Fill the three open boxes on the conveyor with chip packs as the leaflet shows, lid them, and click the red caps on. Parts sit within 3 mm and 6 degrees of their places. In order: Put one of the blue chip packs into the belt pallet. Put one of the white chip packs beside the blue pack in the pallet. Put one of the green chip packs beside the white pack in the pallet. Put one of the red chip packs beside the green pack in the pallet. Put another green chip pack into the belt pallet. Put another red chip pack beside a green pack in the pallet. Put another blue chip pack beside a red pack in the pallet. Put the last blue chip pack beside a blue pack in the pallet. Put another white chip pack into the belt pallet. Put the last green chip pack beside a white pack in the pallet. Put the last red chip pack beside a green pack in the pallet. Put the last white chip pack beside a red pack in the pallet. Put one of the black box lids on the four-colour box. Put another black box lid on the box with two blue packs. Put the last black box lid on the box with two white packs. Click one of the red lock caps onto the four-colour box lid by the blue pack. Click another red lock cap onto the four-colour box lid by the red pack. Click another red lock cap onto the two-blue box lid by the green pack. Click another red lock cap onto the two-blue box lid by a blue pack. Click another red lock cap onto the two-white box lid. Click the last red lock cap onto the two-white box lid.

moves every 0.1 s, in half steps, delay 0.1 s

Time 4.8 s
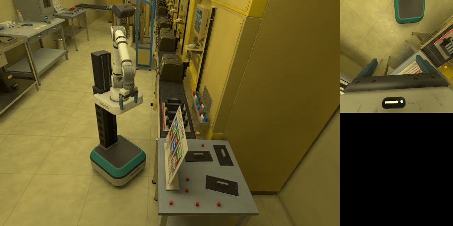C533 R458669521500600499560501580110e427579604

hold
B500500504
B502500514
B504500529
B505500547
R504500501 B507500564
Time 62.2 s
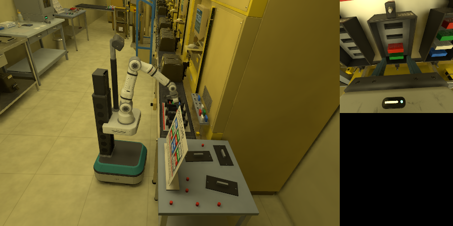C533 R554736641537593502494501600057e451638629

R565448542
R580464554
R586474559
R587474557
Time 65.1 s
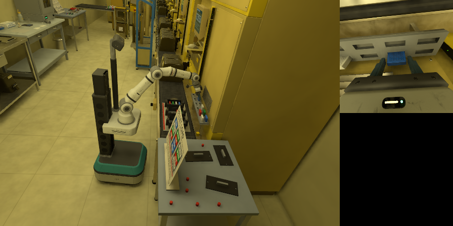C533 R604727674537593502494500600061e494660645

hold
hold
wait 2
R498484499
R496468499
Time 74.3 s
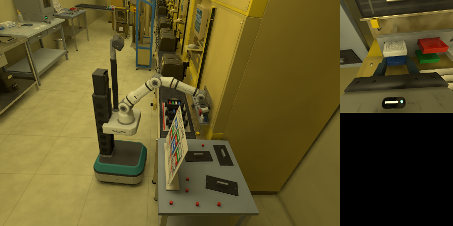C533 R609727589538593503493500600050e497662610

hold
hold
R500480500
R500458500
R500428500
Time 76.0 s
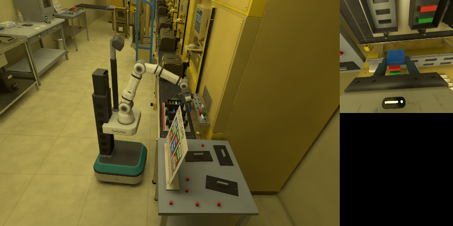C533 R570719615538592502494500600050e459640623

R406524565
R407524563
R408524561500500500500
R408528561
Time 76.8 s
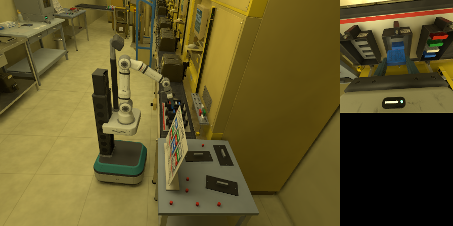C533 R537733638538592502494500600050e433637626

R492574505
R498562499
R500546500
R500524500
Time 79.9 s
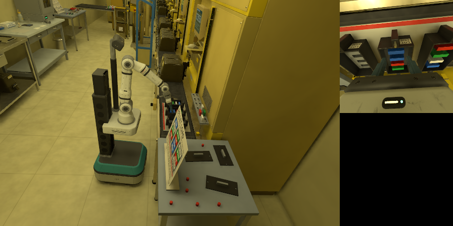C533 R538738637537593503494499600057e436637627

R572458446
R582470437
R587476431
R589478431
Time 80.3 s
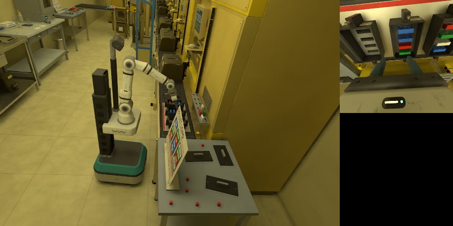C533 R552729626537593503493499600061e447638626

R589478431
R589478431
R588478429
R588478429
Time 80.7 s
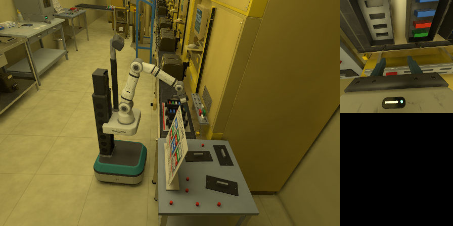C533 R570724612537593503493499600061e463642622

R589478431
R588478433
R584480434
R578480438
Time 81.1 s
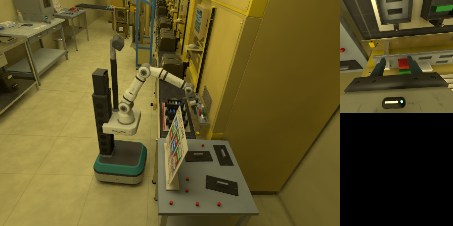C533 R589720598537593503493499600061e480649615

R559484452
R540490468
R519494484
hold
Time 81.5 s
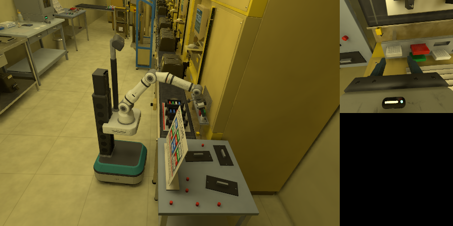C533 R600717589537593503493500600061e489655611

hold
hold
hold
R500512500
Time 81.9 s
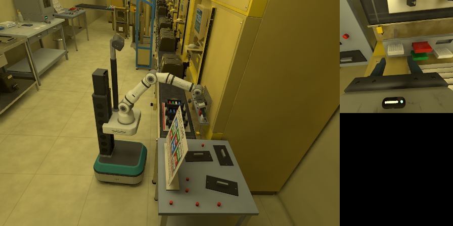C533 R600717589537593503493500600061e489655611

R500524500
R498536499
R498540499498500499500
R498534499
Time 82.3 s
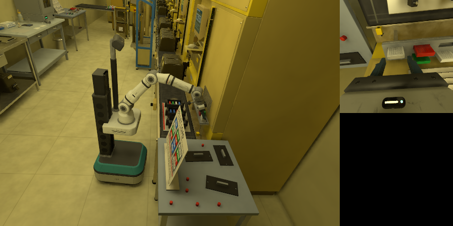C533 R600723589537593502493500600061e489656611

R499524502
R500512500
hold
hold
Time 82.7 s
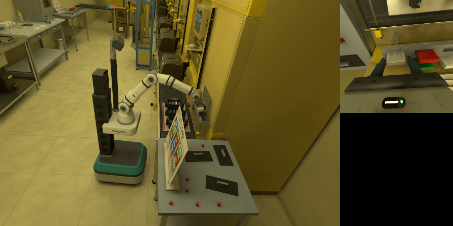C533 R600727589537593502493501600061e489656611

R500498500500500500481
hold
R500500500
hold
hold
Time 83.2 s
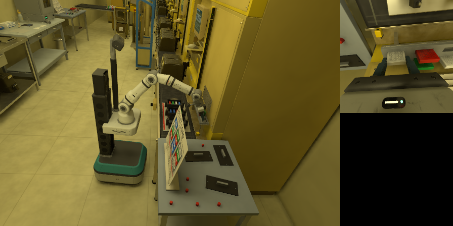C533 R600727589537593502493501600050e489656611

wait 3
R498484499500500500490
R496466500
R483462506
R464476514
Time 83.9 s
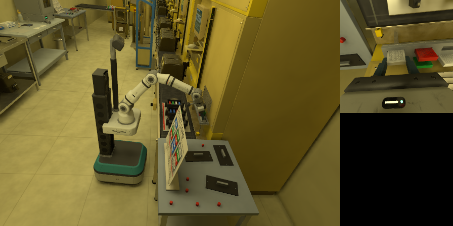C533 R599722589538593502493501600050e487655612

R439498524
R419512531
R404520538
R398522538502500501500
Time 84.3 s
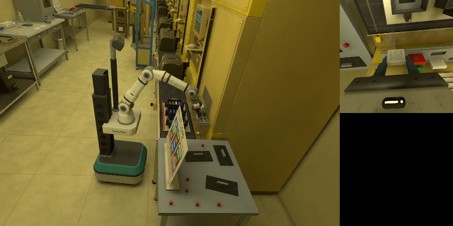C533 R586723594538593502493501600050e474646616

R399524538
R407530535
R430546526
R455562517
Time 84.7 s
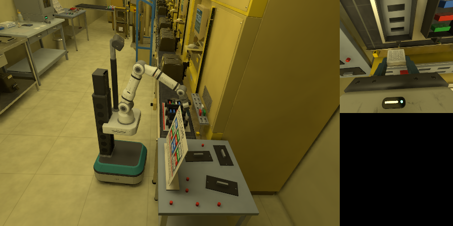C533 R566729601538592502494500600050e459641620

R480574507
R492572503
R500560500
R500544500
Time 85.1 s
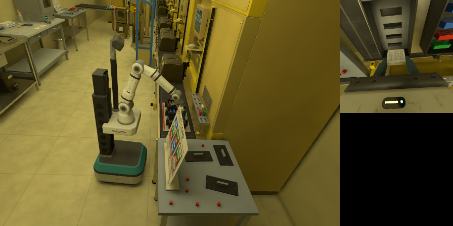C533 R562743603537593503493500600050e463642619

R500522500
hold
hold
R500500500
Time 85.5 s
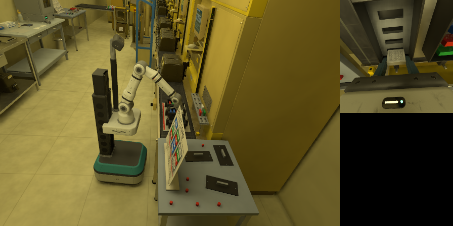C533 R562747603538593503493500600050e464642619

R499504497
R500508496
R500510496
R500512500
R500512500
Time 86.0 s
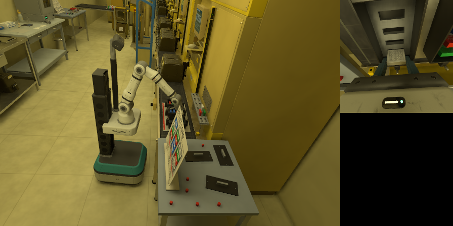C533 R563749602537593503493500600050e466643618

R500512500
R500510500
R500510500
R500512500
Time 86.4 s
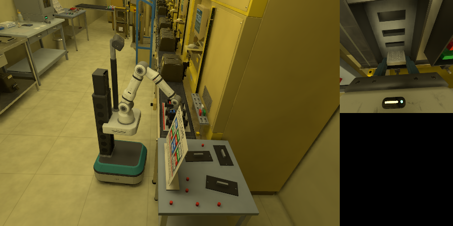C533 R563751602538593503493500600050e467643618

hold
hold
R500500500498500499514
R500500500498500499507
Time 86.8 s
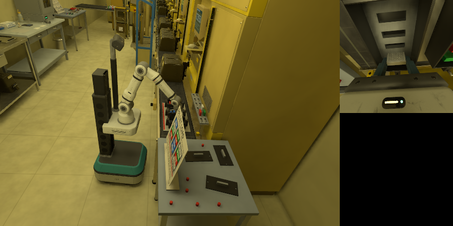C533 R562753602538593502493500600050e467643618

hold
hold
hold
hold
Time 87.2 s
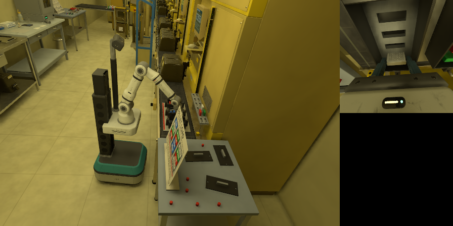C533 R563753602538593502493501600057e467643618

R500484500
R500462500
R500434500
R504414501
R514404503
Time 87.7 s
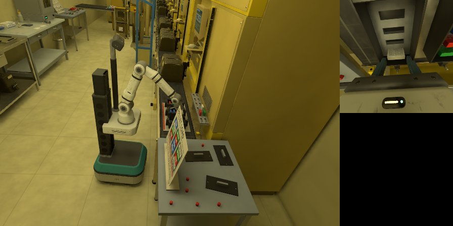C533 R563743602538593502494501600057e461641620

R528402505502500501505
R548414508
R568428512500500500503
R586450516
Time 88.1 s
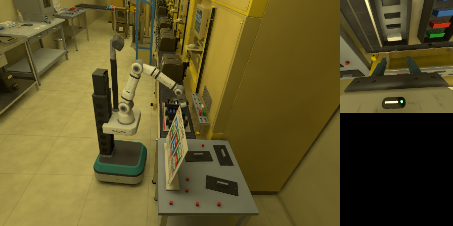C533 R570724604538593502494500600062e462642620

R598468519500500500500
R602482518
R602488518
R598492519500500500505
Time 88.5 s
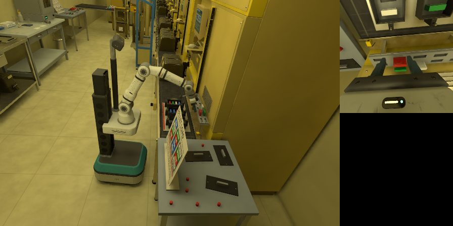C533 R589718607537593502494500600060e479649620

R590494518
R568496513
R543496506501500498497
R520496503
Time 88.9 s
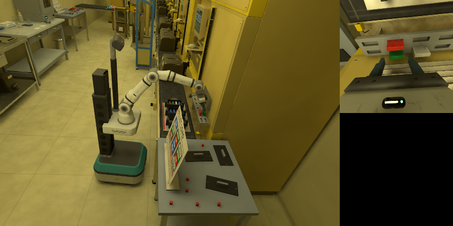C533 R606717611536593502494500600065e492657620

hold
hold
R498498499
hold
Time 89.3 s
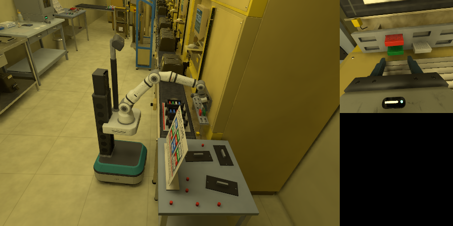C533 R607717611537593502494500600062e493658620

hold
R501510498
R503524499
R503540499
R503544499
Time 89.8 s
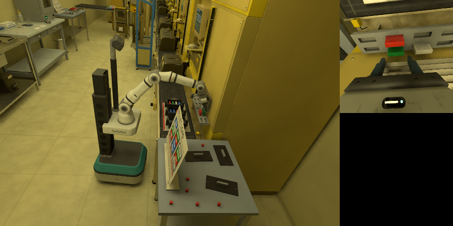C533 R608720611537593502494500600062e494658619

R501538498
R501526498
R498512499
hold
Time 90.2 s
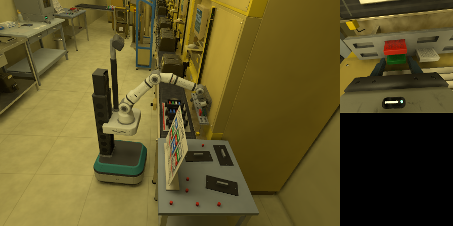C533 R608727610537593502494500600062e495659619

R500500500
R500500500500500500480
hold
R500500500
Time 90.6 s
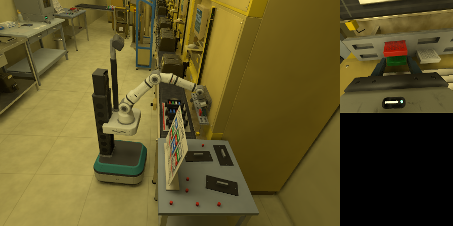C533 R608727610537593502494500600051e495659619

hold
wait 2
R500482500
R500460500
R500432500
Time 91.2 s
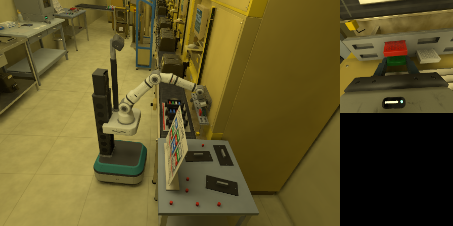C533 R608725610537593502494500600050e494658619

R497416501
R487422499
R473442498
R446468496
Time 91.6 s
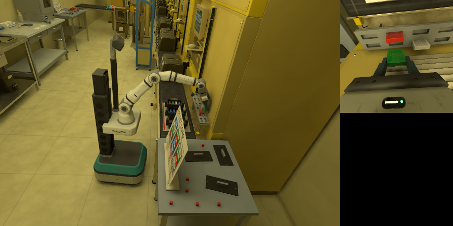C533 R606710610537593502494500600050e491656619

R420492495
R403512490
R399530484
R401542483
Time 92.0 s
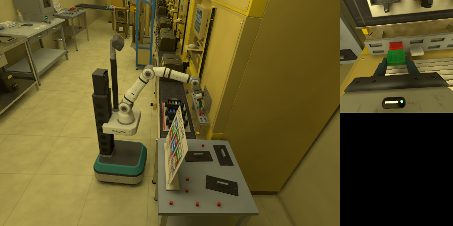C533 R590709609538593502494500600050e474646620

R403548484500500500500
R404550482
R404552482
R408552484
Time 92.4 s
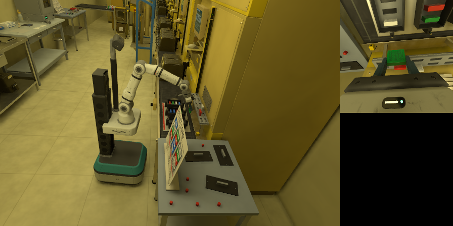C533 R570720605538592502494500600050e458640621

R418558485
R440566490
R462572492
R484574496
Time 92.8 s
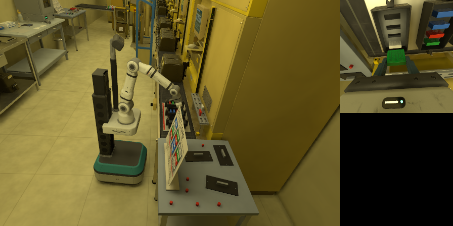C533 R556732602538592502494500600050e452639621

R494570500
R499558502
R500542500
R500522500
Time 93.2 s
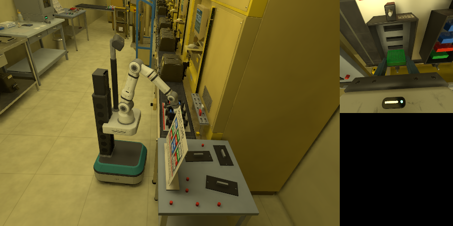C533 R554746602538593502494500600050e457640620

hold
hold
hold
R501500498
R501504498
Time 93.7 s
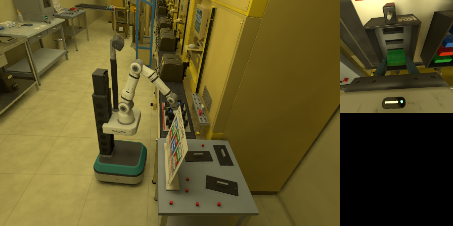C533 R554748602538593502494500600050e458640620

R503508497
R503510499
R501510498
R500512500
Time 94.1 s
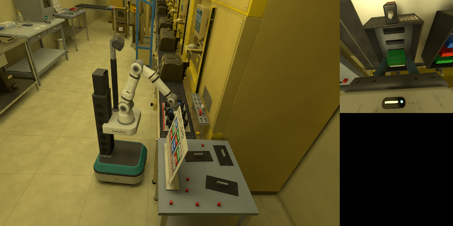C533 R555749602538593502494500600050e460641619

R500512500
R500514500
R500512500
R500512500
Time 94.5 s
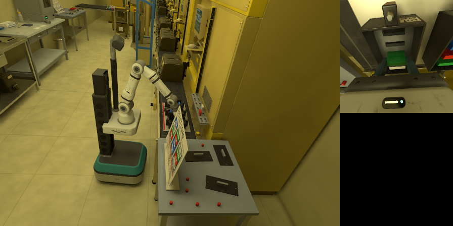C533 R555751602538593502494500600050e461641619

R500508500
hold
R500500500
hold
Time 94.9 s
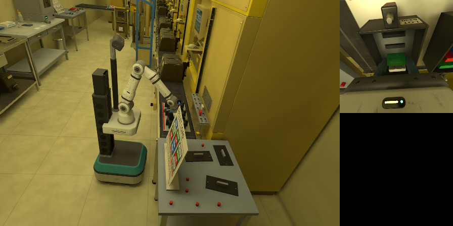C533 R555753602538593502494500600050e462642619

hold
R500500500502500501515
R500500500502500501507
hold
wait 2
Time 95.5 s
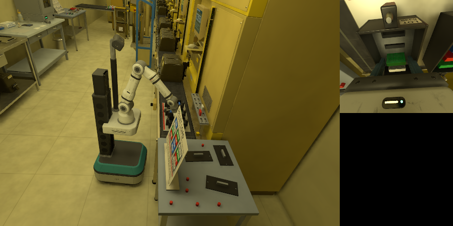C533 R555753602537593503494499600057e462642618

hold
hold
hold
R500480500
R500456500
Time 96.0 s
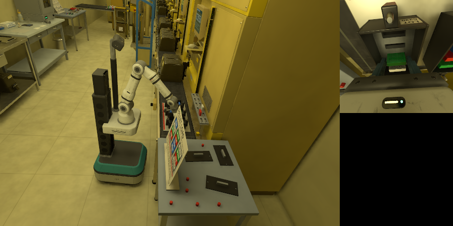C533 R555752602537593503494499600057e461641619

R502424501
R508404501500500500504
R530396505
R552406509
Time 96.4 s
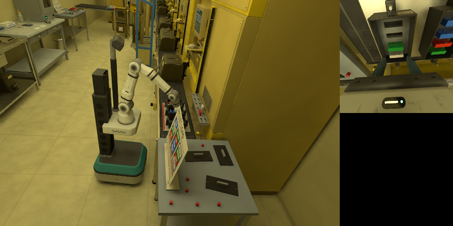C533 R557734602538593503494499600057e454639621

R580430514
R598450519
R610466521
R612472522498500499500
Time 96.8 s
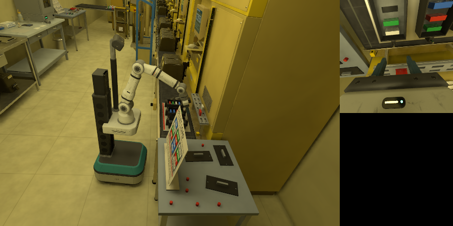C533 R576722606537593503494499600061e466643620

R608476520
R600478519
R577482513
R552488509
